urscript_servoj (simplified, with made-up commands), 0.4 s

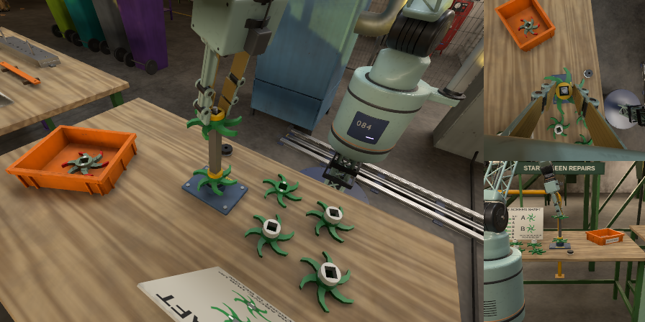R joints 17 35 101 -24 46 -78, 742 -326 1062, -7 -28 -96, -98 22 0, 46. Torso joints 151. Base. Camera 1098 -48 1320, -65 -36 -68, -54 84 8
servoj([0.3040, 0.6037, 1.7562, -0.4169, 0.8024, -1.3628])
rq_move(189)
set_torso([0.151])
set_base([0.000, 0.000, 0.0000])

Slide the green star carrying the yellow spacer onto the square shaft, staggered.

servoj([0.3042, 0.6359, 1.7774, -0.4392, 0.7518, -1.3314])
rq_move(217)
